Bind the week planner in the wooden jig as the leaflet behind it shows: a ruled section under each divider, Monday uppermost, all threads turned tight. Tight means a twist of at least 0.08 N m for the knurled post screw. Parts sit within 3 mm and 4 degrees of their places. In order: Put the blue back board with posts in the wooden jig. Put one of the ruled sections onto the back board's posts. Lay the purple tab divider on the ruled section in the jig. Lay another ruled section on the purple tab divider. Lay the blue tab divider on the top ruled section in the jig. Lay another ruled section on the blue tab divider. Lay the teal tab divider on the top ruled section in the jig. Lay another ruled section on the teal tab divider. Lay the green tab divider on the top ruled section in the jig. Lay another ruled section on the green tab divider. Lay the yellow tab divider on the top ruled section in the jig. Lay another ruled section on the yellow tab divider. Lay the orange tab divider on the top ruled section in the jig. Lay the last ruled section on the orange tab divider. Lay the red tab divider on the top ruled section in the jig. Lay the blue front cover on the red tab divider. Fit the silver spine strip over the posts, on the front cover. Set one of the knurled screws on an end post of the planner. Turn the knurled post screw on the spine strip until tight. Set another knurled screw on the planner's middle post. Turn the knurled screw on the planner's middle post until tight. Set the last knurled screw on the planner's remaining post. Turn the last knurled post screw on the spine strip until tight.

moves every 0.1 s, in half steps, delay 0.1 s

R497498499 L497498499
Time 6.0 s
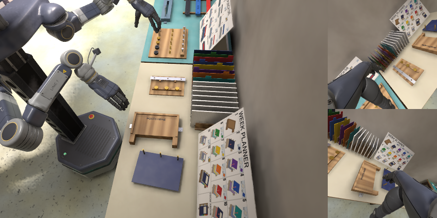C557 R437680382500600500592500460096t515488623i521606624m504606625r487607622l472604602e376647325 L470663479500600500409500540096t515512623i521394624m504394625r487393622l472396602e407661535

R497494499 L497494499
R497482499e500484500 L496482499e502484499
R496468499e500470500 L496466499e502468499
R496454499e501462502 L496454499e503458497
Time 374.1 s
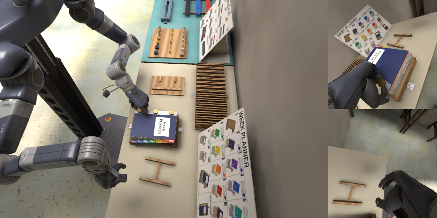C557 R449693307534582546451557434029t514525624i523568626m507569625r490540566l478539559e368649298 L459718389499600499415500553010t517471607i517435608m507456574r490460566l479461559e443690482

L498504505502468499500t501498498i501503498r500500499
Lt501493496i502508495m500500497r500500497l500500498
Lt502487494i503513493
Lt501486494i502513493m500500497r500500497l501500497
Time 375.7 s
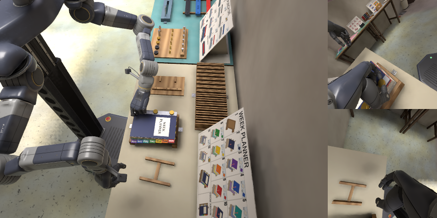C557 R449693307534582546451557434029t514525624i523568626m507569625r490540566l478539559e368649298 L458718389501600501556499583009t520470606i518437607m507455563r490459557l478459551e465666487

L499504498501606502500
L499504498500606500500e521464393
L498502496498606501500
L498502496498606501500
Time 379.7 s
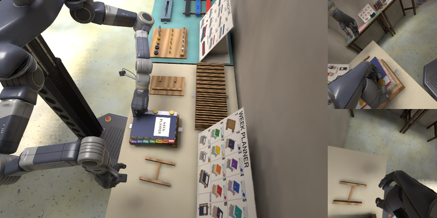C557 R449693307534582546451557434029t514525624i523568626m507569625r490540566l478539559e368650298 L458718390500600501535499594008t519470606i518436607m507456565r490460558l479459553e465665491

L501502497498600501500m500499498r500499499
L501502497498604501500t499489495l500499499
L498502496498604501500e519472397
L498502496500606500500r500498499
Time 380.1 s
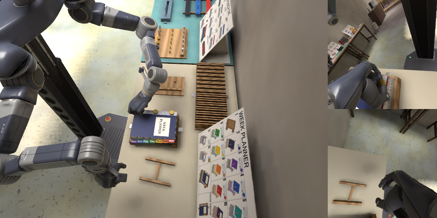C557 R449693307534582546451557434029t514525624i523568626m507569625r490540566l478539559e368650298 L458718390500600500589500545009t519470606i518436607m507455563r490459557l478458551e470661475

L497502497500606500500
L497502497500606500500e493468389
L496502495501606502500
L494500496501602502500t498491496i502510495
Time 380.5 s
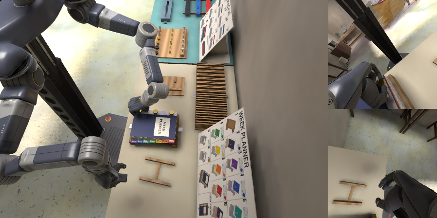C557 R449693307534582546451557434029t514525624i523568626m507569625r490540566l478539559e368650298 L459718390500600500595500469009t519470606i518436607m507455563r490457556l478458551e471654454

L494500496500568500500t499497499i501504499e484480441
L494500496500528500500t500501500i500499500
Lt500503500i500498500
Lt499504501i499497500
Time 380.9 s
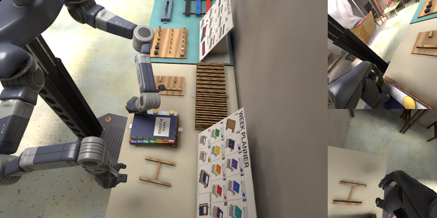C557 R449693307534582546451557434029t514525624i523568626m507569625r490540566l478539559e368650298 L458718389500600500576500435010t520470606i518436607m507455563r490457556l478458551e469650442

Lt499502500
hold
Lt499500500m500501505r500501502l500501501
Lm500502507r500502506l501502505
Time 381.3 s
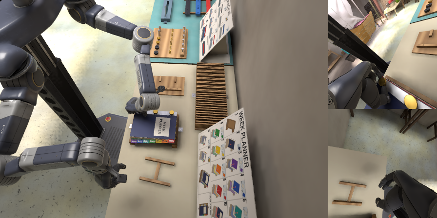C557 R449693307534582546451557435029t514525624i523568626m507569625r490540566l478539559e368650298 L458718389500600500576500435014t519473606i517433607m507455563r490457556l478458551e468650441

Lt499501500i500499500m500502508r500502504l500502504
L498498505m500500506r500503504l501501506
Lt499500500r500502503l500501504
Lm499499502r500501503l501501504
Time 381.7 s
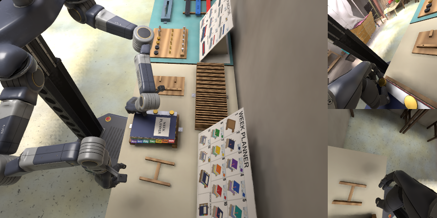C557 R449693307534582546451557434029t514525624i523568626m507569625r490540566l478539559e368650298 L458718389500600500576500435014t518474606i517432607m507457572r490460562l479460557e469650441

L499500503r500500502
Lm500500501r500500502
L499500503500480500500r500499501
L499500503500438500500r500499501
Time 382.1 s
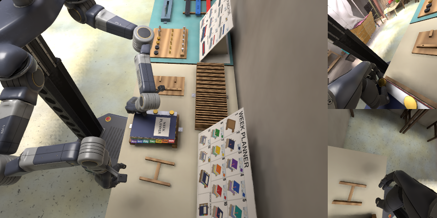C557 R449693307534582546451557434029t514525624i523568626m507569625r490540566l478539559e368650298 L458718389500600500577500436014t517474606i517432607m506456574r490461565l479461560e469650441

L499500503500408500500r500499501e516524572
L502498504498396501500
L502498504498396501500e509530601
L499498503500396500500
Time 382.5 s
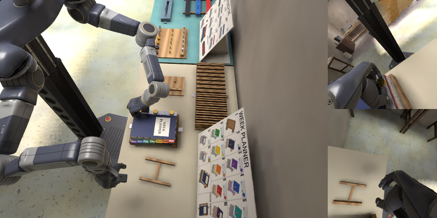C557 R449693307534582546451557434029t514525624i523568626m507569625r490540566l478539559e368649298 L458718389500600500600500498014t517473606i517432607m506456574r490460566l479461560e471655456

L498498501500396500500e490530603
L499498503497396499500
L500500504497398499500e477522594
L500500504498402501500
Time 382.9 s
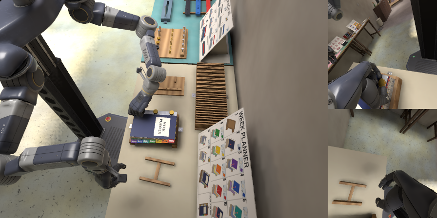C557 R449693307534582546451558434029t514525624i523568626m507569625r490540566l478539559e368649298 L459718389500600500572500569014t517473606i517432607m506456574r490460566l479461560e470662478

L497500503500406500500e467532562
L497498503500408500500e456548544
L497498503500408500500
L497498503500406500500
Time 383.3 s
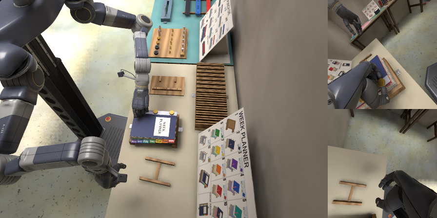C557 R449693307534582546451557434029t514525624i523568626m507569625r490540566l478539559e368650298 L459718390500600501510499600014t517473606i517432607m506456574r490460566l479461560e462669492

L498500501500402500500
L501500502499398498500
L499500503501396497500t500498500i500502500
L497500503502394499500t500495500i500505500e453556418
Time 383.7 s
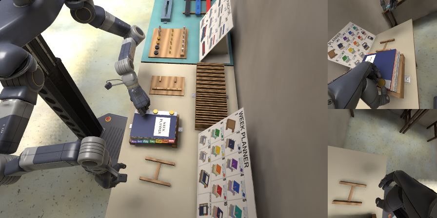C557 R449693307534582546451557434029t514525624i523568626m507569625r490540566l478539559e368649298 L459718390499600499440500580014t517473606i517432607m506456574r490460566l479461560e450683490

L497502503502398499500
L498502505502430499500i500505500
Lt500501499i500501499
L500502504504528498500t501495497i501507496m500500498r500500498l500499498e511492524
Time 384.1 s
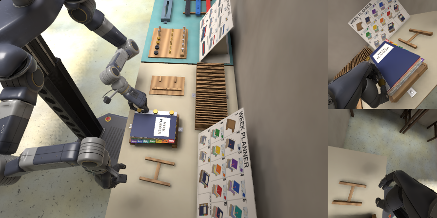C557 R449693307534582546451558435029t514525624i523568626m507569625r490540566l478539559e368650298 L458718390500600499405500532009t517470607i518436608m506456574r490460566l479461560e442692474

L500502504502576499500t501489495i502512494m500500497r500500497l500500497
L500502504500600500500t502486494i503513493m500500497l501500497e534462583
L499502503502606499500t501485494i503515493m500500497r500500497l501500497
L499502503502604499500m500500497r500500497
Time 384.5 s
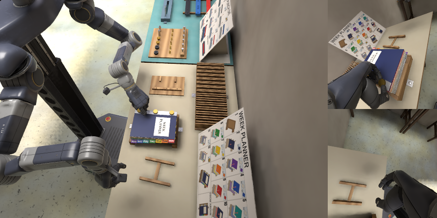C557 R449693307534582546451557434029t514525624i523568626m507569625r490540566l478539559e369650298 L459718390500600500437500577008t518470606i519437607m507456571r491460563l479461557e446688485

L496504502501602502500i502514493m500500497l500500498
L497504503501598502500t501487494m500500497r499500497l500500498
L497504503500594500500i501513493m500500497l500500498
L498504501500592500500i500513494m500500497r500499497l500499498
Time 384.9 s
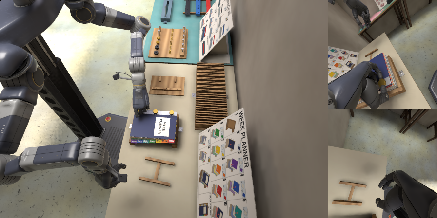C557 R449693307534582546451557434029t514525624i523568626m507569625r490540566l478539559e368650298 L459718390500600501506499600008t518469606i520437607m507456567r490460559l479461554e460671493

L498504501501594502500t501488495m500500497r500499498l500499498
L498502501501598502500m500499498
L498504501498602501500i502512494m500499498r500499499l500499499
L498504501498604501500
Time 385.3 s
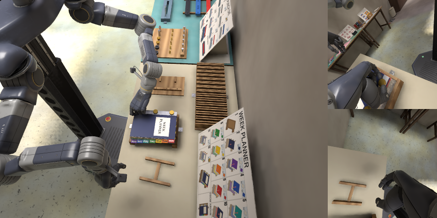C557 R449693307534582546451557434029t514525624i523568626m507569625r490540566l478539559e368650298 L459718389500600501569499572008t519470606i518437607m507456563r490459557l479460552e468664484

L496502500500606500500t500489495r500499499l500499499e519466392
L496502500501606502500r499499499
L496502500501606502500r499498499
L496502500500606500500e492466391
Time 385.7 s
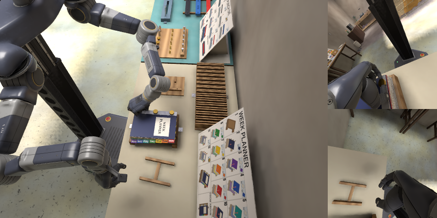C557 R449693307534582546451557434029t514525624i523568626m507569625r490540566l478539559e368649298 L459718389500600500600500503009t519470606i518437607m507455563r490458556l478458551e472658463

L494502501500608500500
L494502501502594499500t500493497i502508497
L494502501502554499500t500498499i500502499r500501500
L496502500500506500500t500501500i500499500
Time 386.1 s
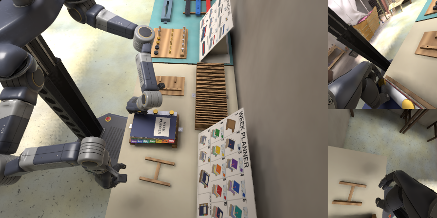C557 R449693307534582546451557434029t514525624i523568626m507569625r490540566l478539559e368649298 L458718389500600500578500438009t519470606i518437607m507455563r490457556l478458551e469651444

L496502502501452502500t499503501i499497500e507510530
L496500502501414502500t499504501
L499500503500398500500i500498500e515528586
L499498503498396501500t500501499m500500502r500500501l500501501
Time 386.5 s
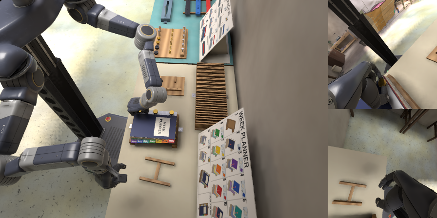C557 R449693307534582546451557434029t514525624i523568626m507569625r490540566l478539559e368650298 L458718389500600501597500475013t519473607i517434607m507455563r490458556l478458551e470654449

L499498503498396501500t499500499i500499500m500501505r500501502e501532603
L498498501498396501500t499500500m500500506r500501506l501502505
L499498503500396500500m500500506r500501504l501501504e483530602
L499498503498396501500m500500506
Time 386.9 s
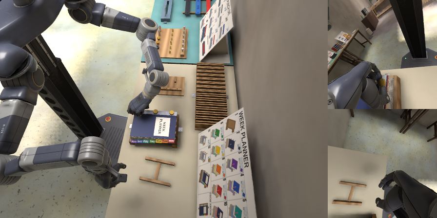C557 R449693307534582546451557434029t514525624i523568626m507569625r490540566l478539559e368650298 L459718389500600501586500550014t518473606i517433607m507456568r490459560l478460554e471661471

L499498503498400501500m500501505r500500502l500500502e475518584
L497498503500404500500e468526565
L497500503500408500500r500500502e457544546
L497500503500410500500r500500502l501500502
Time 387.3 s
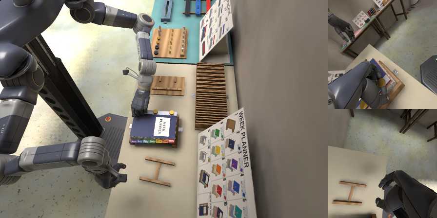C557 R449693307534582546451557434029t514525624i523568626m507569625r490540566l478539559e368649298 L459718390500600501530499596014t518474606i517433607m507457574r490459562l478461557e465666489

L497498503499408498500r500500502
L499498503499402498500r500500502
L501498502500398500500l500500502
L501500502500396500500t500499500i500501500r500501502l500500501
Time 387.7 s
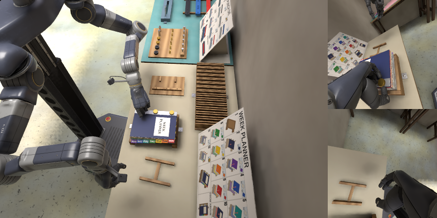C557 R449693307534582546451557434029t514525624i523568626m507569625r490540566l478539559e368649298 L459718390499600500460500592014t518474606i517433607m507457574r490459565l479461559e454678493

L499502503502396499500t500495500i501505500
L497502503502396499500e465540408
L496502506504422498500i501505500
L498502505504462498500t500499499i500502499r500500499
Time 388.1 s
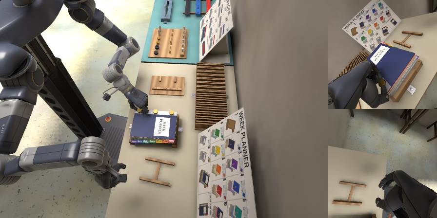C557 R449693307534582546451557434029t514525624i523568626m507569625r490540566l478539559e368649298 L459718390499600498408500540009t517470607i518436608m507457574r490460566l479461559e443691478

Lt501493496i501508495m500500498r500500497l500500498
L498502505t501487494i502513493m500500497l501500497
Lt501486494i502513493m500500497r500500497
L497502503500528500500t501485494i503515493m500500497r500500497l501499497
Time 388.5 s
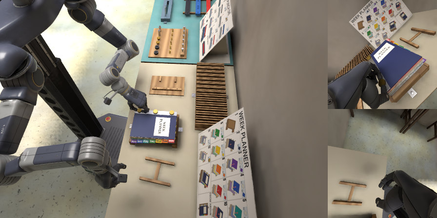C557 R449693307534582546451557434029t514525624i523568626m507569625r490540566l478539559e369649298 L459718390500600500405500531008t518470606i518436608m507457571r490460564l479461557e442692473

L499502503502570499500m500500497r500500497e514486564
L499502503502598499500t501486494m500500497r500500497l500500498
L499504503501606502500i500514493m500500497r500500497l500500498e547448579
L496504502501604502500t502487494i500513493m500500497l500500498
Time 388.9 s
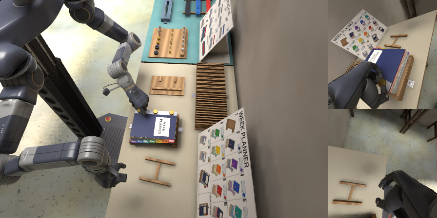C557 R449693307534582546451557434029t514525624i523568626m507569625r490540566l478539559e368649298 L459718390500600500434500575008t517470606i520437608m507457568r490460560l479460554e445689484

L497504503500602500500t502488495i501512494m500500497r500499498l500499498
L497504503500600500500t500489495m500500497r500499498l500499498
L497504503501594502500m500499498
L499504503501592502500i501511494r500499499l500499499
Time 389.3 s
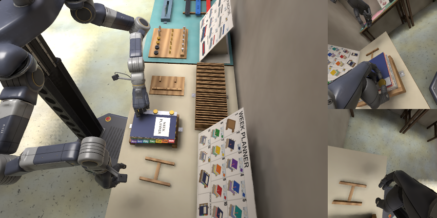C557 R449693307534582546451557434029t514525624i523568626m507569625r490540566l478539559e368650298 L459718390500600501503499600008t518470606i519437608m507456564r490459557l478459552e459673493

L498504501500596500500m500499499
L498504501498600501500r500499499
L498504501498604501500
L498504501500606500500
